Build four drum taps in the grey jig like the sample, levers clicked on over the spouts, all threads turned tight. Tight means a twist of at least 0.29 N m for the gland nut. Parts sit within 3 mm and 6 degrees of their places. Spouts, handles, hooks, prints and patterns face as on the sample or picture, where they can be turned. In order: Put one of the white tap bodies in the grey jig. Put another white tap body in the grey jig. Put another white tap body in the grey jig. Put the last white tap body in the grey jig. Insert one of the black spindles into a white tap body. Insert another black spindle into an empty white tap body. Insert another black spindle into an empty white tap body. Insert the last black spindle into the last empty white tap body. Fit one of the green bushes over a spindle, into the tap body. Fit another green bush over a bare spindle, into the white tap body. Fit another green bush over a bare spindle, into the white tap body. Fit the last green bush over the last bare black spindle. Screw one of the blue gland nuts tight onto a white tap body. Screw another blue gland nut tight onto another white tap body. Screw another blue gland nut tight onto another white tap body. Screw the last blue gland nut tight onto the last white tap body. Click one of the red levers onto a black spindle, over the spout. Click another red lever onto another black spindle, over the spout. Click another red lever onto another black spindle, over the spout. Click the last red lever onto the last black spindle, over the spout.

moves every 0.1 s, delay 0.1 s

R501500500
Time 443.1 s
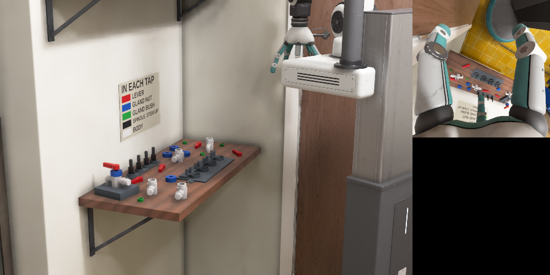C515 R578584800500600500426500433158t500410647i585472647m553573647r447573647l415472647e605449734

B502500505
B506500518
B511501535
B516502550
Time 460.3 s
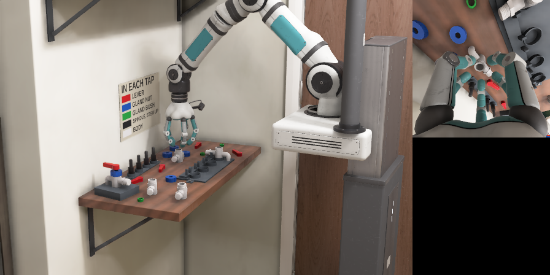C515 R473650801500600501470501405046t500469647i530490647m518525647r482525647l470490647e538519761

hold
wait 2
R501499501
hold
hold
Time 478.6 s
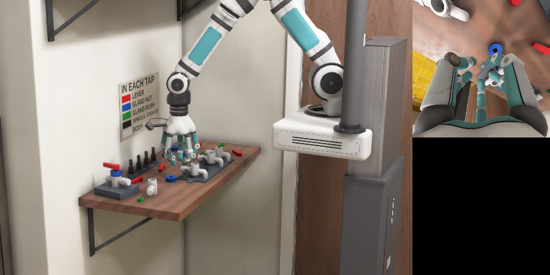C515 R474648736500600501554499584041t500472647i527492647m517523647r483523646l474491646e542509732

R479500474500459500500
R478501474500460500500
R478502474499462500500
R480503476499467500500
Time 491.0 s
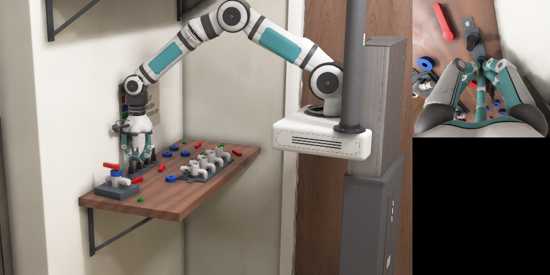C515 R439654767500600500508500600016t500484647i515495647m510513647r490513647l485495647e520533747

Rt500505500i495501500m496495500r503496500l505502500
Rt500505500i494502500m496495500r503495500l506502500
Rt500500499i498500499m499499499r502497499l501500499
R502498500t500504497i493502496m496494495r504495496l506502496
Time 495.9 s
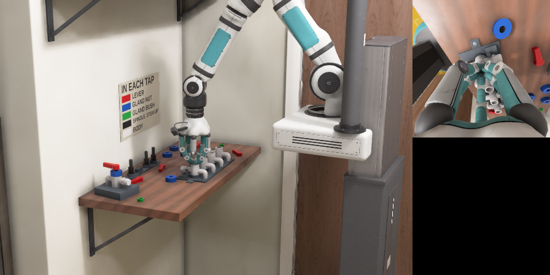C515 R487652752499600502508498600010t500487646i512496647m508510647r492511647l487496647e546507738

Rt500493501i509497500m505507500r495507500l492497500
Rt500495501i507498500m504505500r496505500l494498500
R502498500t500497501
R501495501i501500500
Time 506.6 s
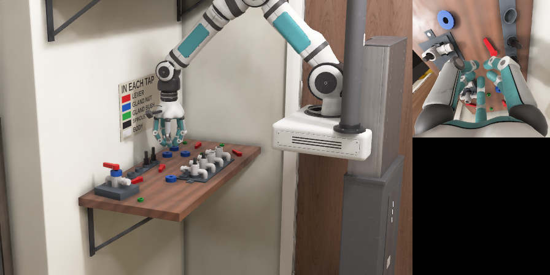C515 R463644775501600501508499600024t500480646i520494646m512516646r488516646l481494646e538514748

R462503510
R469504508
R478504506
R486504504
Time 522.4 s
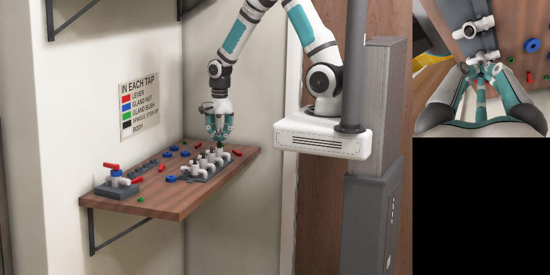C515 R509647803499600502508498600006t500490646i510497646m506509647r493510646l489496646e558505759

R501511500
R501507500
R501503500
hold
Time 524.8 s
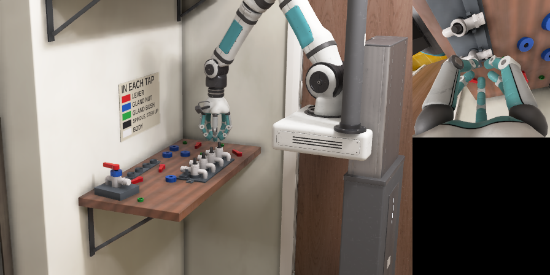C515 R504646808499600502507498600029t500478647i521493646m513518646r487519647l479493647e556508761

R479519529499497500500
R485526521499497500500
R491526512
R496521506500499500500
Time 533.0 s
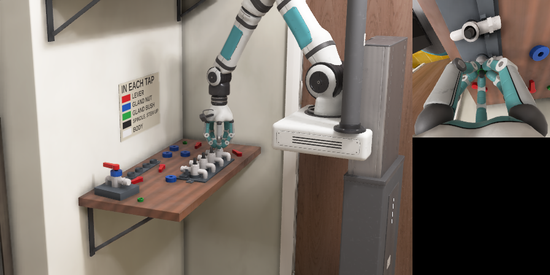C515 R509653802500600500501500600022t500482646i517494646m512515646r490516646l484495646e555509762

R501498500t500497501i503499501m501502501r498502501l496498501
R501495500
R501489503l501500500
R502483507i500501500m499499500
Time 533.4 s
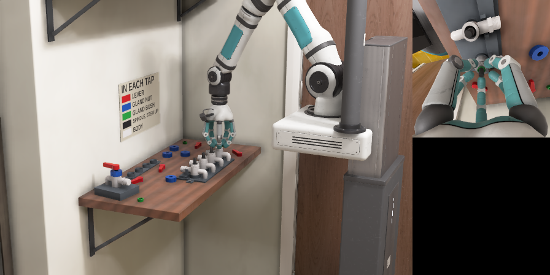C515 R509652803500600500501500600030t500477647i522492647m514519647r487519647l477493647e555508762

R503481517500501500500
R503483528500502500500t500500499
R503488538500503500500
R504493544500504500500
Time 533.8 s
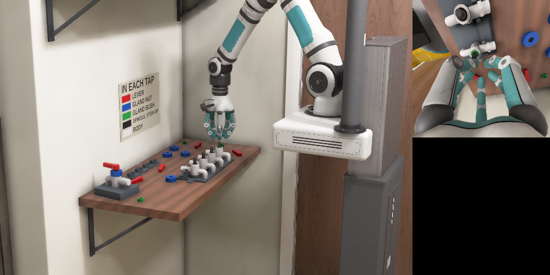C515 R510645812500600500504500600030t500477647i522493647m514518647r487519647l478493647e558507762

R505497548500505500500
R505499550501506500500
R505502550501506500500
R505505547501505500500
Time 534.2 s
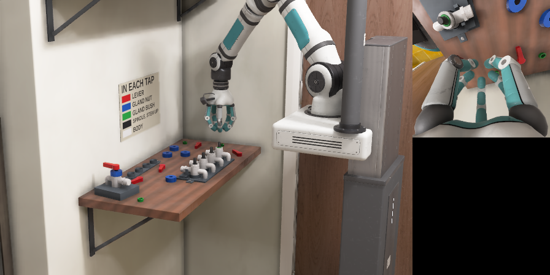C515 R511644833500600500511500599030t500477646i522493647m514518647r487519647l478493647e558512772

R504512542500505500500
R503519536500505500500
R503525526501504500500
R502526516501503500500
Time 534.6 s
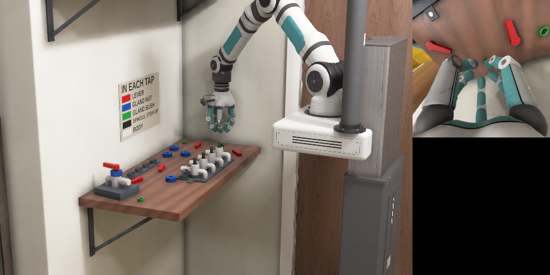C515 R513651850500600499519501598030t500477646i522493647m514518647r487519647l478493647e556522783

R501522508501502500500
R501517503501502500500
R501510501
R501505500
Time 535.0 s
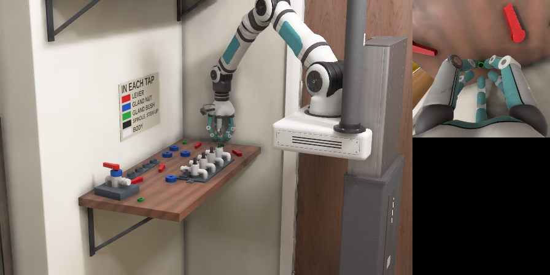C515 R513660854501600500522500598030t500477646i522493647m514518647r487519647l478493647e554529789

hold
hold
hold
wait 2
R500502499
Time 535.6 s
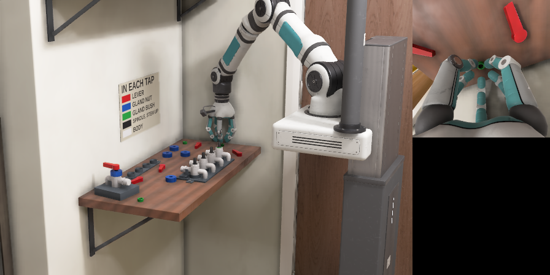C515 R513661854501600500522499598030t500477646i522493647m514518647r487519647l478493647e554530790

R501506499
R501508499
R501508499
R500507499
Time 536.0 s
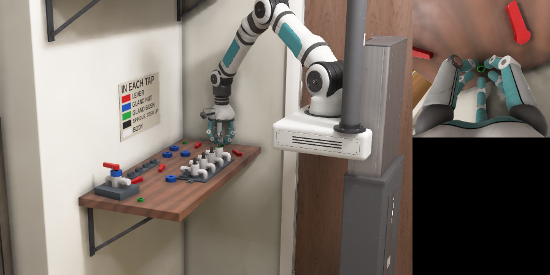C515 R513664854501600500522499598030t500477646i522493647m514518647r487519647l478493647e553531790

R501505499
R501502499
hold
hold
hold
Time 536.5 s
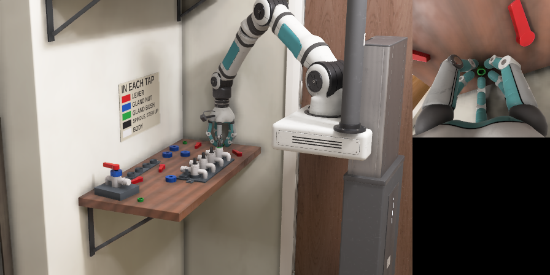C515 R513666854501600500522499598030t500477646i522493647m514518647r487519647l478493647e553533791

R500501499t500501500i498500500m498498500r501498500l502501500
R500502499t500504500i495501500m497496500r503495500l505502500
R501502499m497496500
R501502499t500504500i495502500m497495500r503495500l505502500
Rt500504500i495502500m497495500r503495500l505502500
Rt500504500i495502500m497496500r503495500l505502500
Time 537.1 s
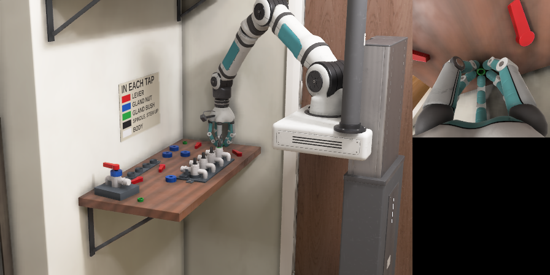C515 R513666854501600501522499598021t500481646i518494647m511515647r490515647l483495647e553533791

Rt500504501i495502500m496495500r504495500l505502500
Rt500501500i498501499m498498499r502498499l502501499
Rt500503498i494502496m496494496r504494496l507502496
Rt500507495i489504493m493491493r507491493l511503493
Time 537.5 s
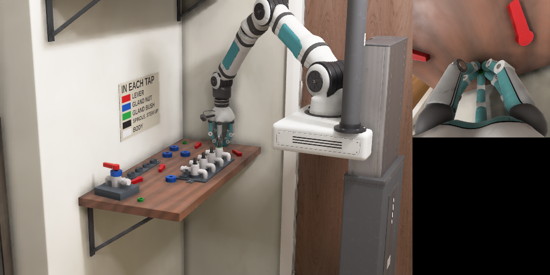C515 R513665854500600501522499598015t500484648i515495648m509512648r491512648l485495648e553533791

R501501498t500509495i487504492m492489492r508489492l513504492
R501498498
R501487497t500508496
R500474495i488505493m493490493
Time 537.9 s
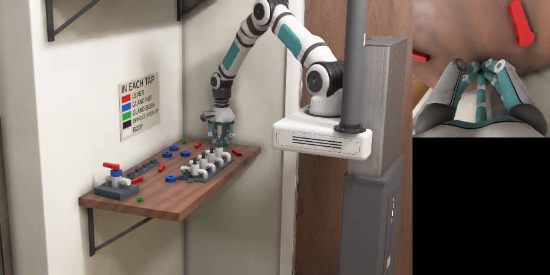C515 R513666854501600500522499598013t500484646i514495646m508511647r492511647l486496647e553533791

R499465489l512503493
R498462482
R496463473
R494468465
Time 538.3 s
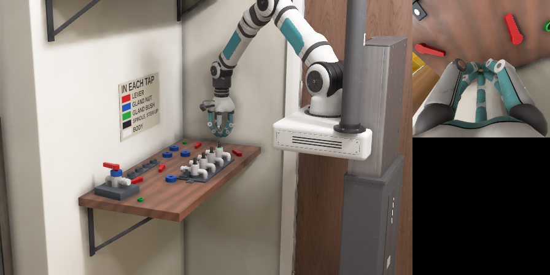C515 R512653849500600501522499598012t500484646i514495646m508511646r492511647l486496647e555523784

R493478458
R493486452
R493493449
R492497448
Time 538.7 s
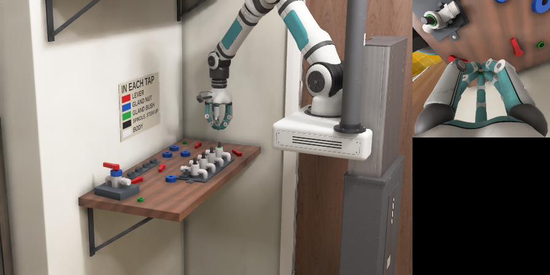C515 R509643832500600501522499598012t500484646i514495646m508511646r492511647l486496647e557512772

R492499448
R493499449
R493500450t500508495m494490493l512502493
R493502452
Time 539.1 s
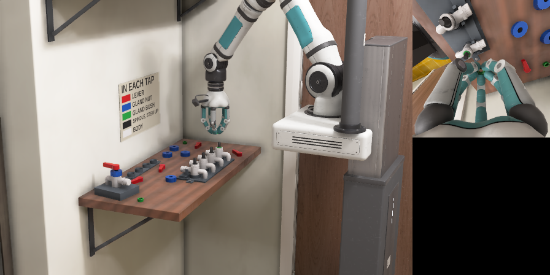C515 R506642809501600501522499598012t500484646i514495646m508511646r492511647l486496647e558506761

R494503457
R495505464
R497505474
R498505483
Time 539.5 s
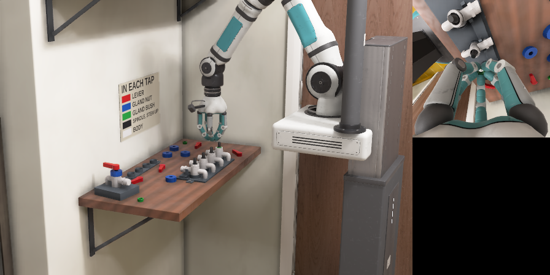C515 R503643791501600501522499598012t500484646i514495646m508511646r492510647l486495646e557504753

R499504491
R501502496
hold
hold
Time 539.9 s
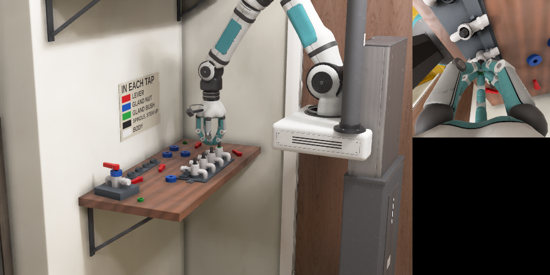C515 R502645786501600501522499598012t500484646i514495646m508511646r492510647l486495646e556504751

hold
Ri488506493m495490494r507491493
R501500500
hold
hold
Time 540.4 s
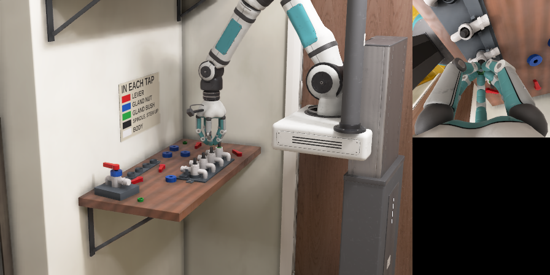C515 R502645786501600500522499598013t500484646i514495646m509511646r492510646l486495646e556504751

hold
R501500501
R501501501
R501503501
R501505501
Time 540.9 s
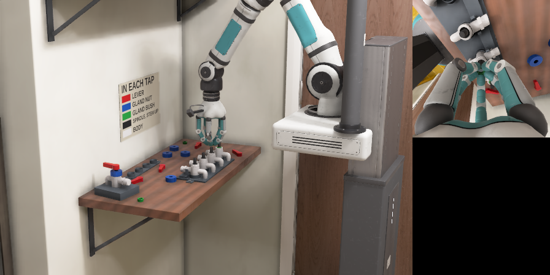C515 R502646786501600500522499598013t500484646i514495646m509511646r492511646l486495646e556504752

R501506501
R501506500
R501507500
R502509500
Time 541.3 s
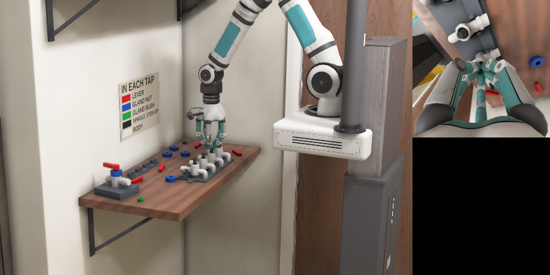C515 R502649786501600500522499598013t500484646i514495646m509511646r492511646l486495646e554505753

R501508500
R501506500500500501500
R501503500
R502502500i487505492m493491494r506491494
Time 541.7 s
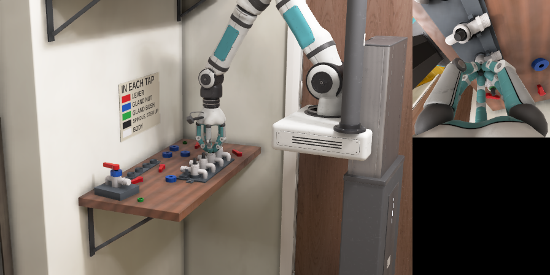C515 R502652786500600500522499598013t500484646i514495646m509511646r492511646l486495646e552507754

hold
hold
hold
Rt500506497i490503495m496493496r505493496l510502495
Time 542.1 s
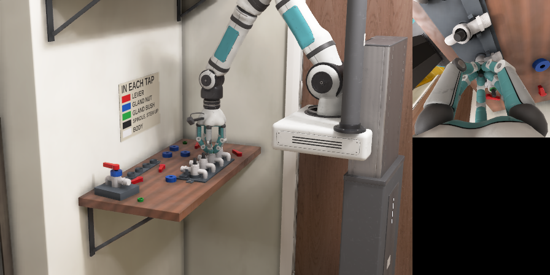C515 R502653786500600500522500598013t500484646i514495646m508511646r491510646l486495646e552507754

R501500500t500502499i497501499m499497499r502498499l503501499
Rt500499500i501500500m500501500r500501500l499500500
hold
Rt500499500m500501500r499501500
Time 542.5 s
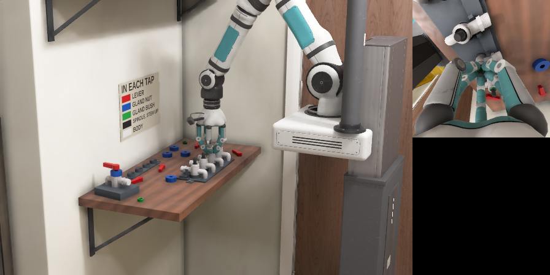C515 R502653786500600501522500598015t500483646i515495647m509512647r491511647l485495647e552507754

Ri501500500m501501500r499501500l499500500
Rt500497500i503499500m502502500r498503500l497499500
Rt500495500i506498500m504506500r495507500l494498500
Rt500495500r495508500
R501498501t500497500i504499500m503504500r497505500
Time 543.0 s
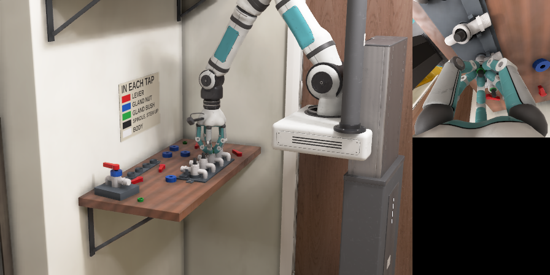C515 R502653786500600500522500598021t500480646i518494647m511514647r489514646l482494647e552507754

R501496500
R499489497r500500501
R496481492
R490479482500501500500
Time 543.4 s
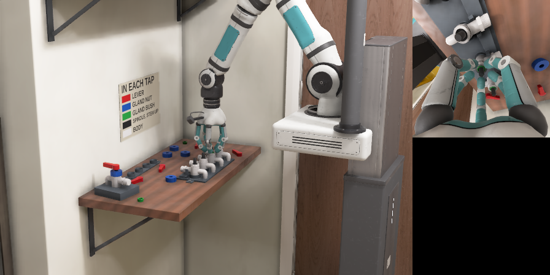C515 R501651785500600500522500598030t500477646i521493647m513518647r486519646l478493647e553506753

R483482472
R478487463500501500500
R475492458500501500500
R474496456499502500500
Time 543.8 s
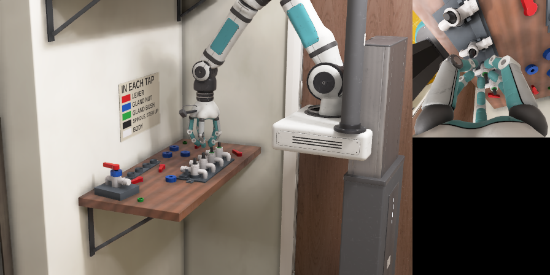C515 R495644774500600501523499597030t500477646i522493647m513518647r486518647l478493647e554503746

R473498455499502500500
R473499455499502500500
R474499455500502501500
R474499455500502501500
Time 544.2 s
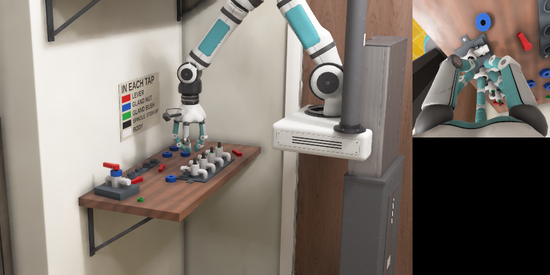C515 R482643755501600501526499597030t500477646i522493647m513518647r486518647l478493647e549505739

R474499455499502500500
R473499456499502500500
R473500456499502501500
R473500455499502501500
